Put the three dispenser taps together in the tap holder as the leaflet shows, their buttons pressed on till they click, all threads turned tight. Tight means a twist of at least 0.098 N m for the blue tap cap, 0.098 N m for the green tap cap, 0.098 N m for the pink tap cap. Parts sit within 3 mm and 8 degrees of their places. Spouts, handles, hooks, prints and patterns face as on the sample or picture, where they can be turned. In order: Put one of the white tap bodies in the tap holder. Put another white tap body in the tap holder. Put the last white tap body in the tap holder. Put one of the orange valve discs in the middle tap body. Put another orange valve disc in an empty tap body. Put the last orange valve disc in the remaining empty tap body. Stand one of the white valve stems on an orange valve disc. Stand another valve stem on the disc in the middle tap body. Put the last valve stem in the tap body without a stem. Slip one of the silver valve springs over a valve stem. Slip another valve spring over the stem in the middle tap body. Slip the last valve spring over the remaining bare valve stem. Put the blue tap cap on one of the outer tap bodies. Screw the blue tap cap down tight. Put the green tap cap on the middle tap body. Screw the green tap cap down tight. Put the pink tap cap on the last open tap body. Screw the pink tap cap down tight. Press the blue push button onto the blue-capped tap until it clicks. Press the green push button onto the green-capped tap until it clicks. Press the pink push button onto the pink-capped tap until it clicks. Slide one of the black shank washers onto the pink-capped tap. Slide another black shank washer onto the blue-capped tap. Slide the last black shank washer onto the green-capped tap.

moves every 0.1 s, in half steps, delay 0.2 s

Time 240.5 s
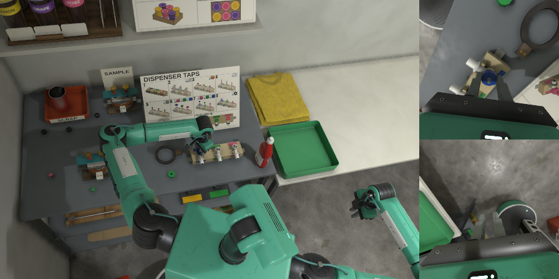C558 R683818371500600500501500400017e700755279 L523843449500600501437499578032e437774417

hold
L498498498502484500500
L498496498502460500500
L498496498500432500500
L498498498500408500500
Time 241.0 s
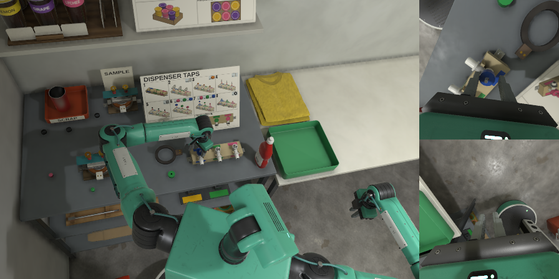C558 R683818371500600500501500400017e700755279 L523843449499600501431499573041e437774416

L498498500500396500500
L498498500500392498500
L498498498500390498500
L498498498500390500500
L498500498500390500500
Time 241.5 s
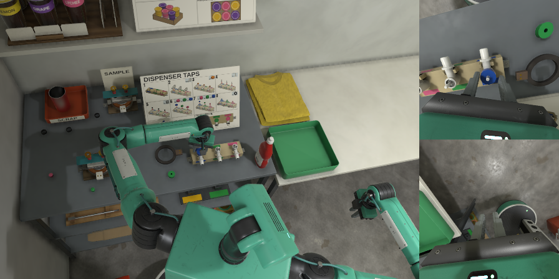C558 R683818371500600500501500400017e700755279 L523843449500600500400500495041e437778415

L498500500500390500500
L498500498500390500500
L498498498500390500500
L498498498500390500500
L498498500500390500500
